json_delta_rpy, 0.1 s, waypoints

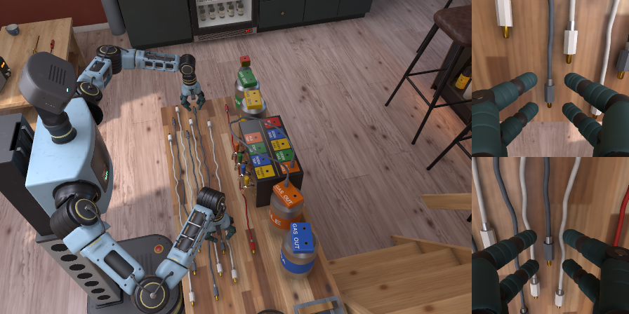R 441 -188 60, 7 1 -100, 100 0 7, 25, tips 18 -21 131, 19 20 131, -19 21 131, -19 -21 131. L 441 474 63, 0 -2 -100, -100 0 0, 26, tips 18 22 131, 19 -21 131, -19 -21 131, -19 21 131. Base. Camera 399 -797 1206, 11 63 -77, 98 -21 -3

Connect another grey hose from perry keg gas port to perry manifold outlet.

{"right": {"position": {"x": 0.0, "y": 0.0, "z": -20.0}, "rotation": {"roll": 0.1, "pitch": -10.2, "yaw": 0.0}, "grip": 0.10, "thumb": {"thumb_x": 0.0, "thumb_y": 8.2, "thumb_z": -1.7}, "index": {"index_x": 0.0, "index_y": -11.3, "index_z": -3.2}, "middle": {"middle_x": 0.0, "middle_y": -11.4, "middle_z": -3.3}, "ring": {"ring_x": 0.0, "ring_y": 11.4, "ring_z": -3.2}}, "left": {"position": {"x": -0.4, "y": -2.0, "z": -8.0}, "rotation": {"roll": -0.1, "pitch": 0.0, "yaw": 0.0}, "grip": 0.10, "thumb": {"thumb_x": 0.0, "thumb_y": -8.8, "thumb_z": -2.2}, "index": {"index_x": 0.0, "index_y": 12.4, "index_z": -3.7}, "middle": {"middle_x": 0.0, "middle_y": 12.5, "middle_z": -3.8}, "ring": {"ring_x": 0.0, "ring_y": -12.0, "ring_z": -3.8}}, "base": {"forward": -0.6, "left": 0.1, "turn_left": 0.0}}
